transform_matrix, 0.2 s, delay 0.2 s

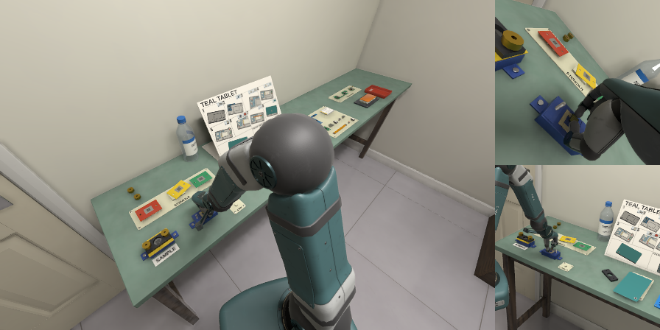R 459 217 33, 7 -3 -100, 85 53 4, 4, tips 18 33 107, 19 58 108, 6 45 64. Base. Camera 19 154 693, 69 -17 -70, -23 -97 0
matrix: -0.522 0.850 0.071 0.459 0.850 0.525 -0.033 0.217 -0.066 0.043 -0.997 0.033; gripper: 0.004; thumb: 0.018 0.033 0.107; index: 0.019 0.058 0.108; middle: 0.006 0.045 0.064
base: 0.000 0.000 0.000

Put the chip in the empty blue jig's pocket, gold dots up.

matrix: -0.550 0.830 0.094 0.459 0.830 0.556 -0.053 0.217 -0.096 0.049 -0.994 0.026; gripper: 0.000; thumb: 0.018 0.035 0.105; index: 0.019 0.054 0.106
